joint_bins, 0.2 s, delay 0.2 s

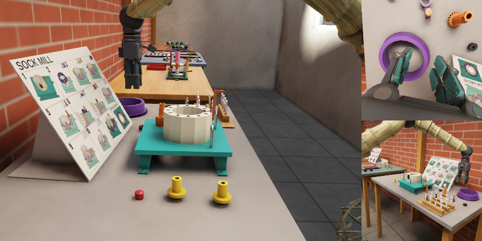R joints 124 -12 -39 78 43 -64 -38, 870 -390 130, -1 0 -100, 0 100 0, 47. Torso joints 544. Base. Camera 657 751 346, 3 -95 -30, -100 -4 3

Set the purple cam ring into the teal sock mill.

122 129 129 123 129 130 130 107 128 128 128 128
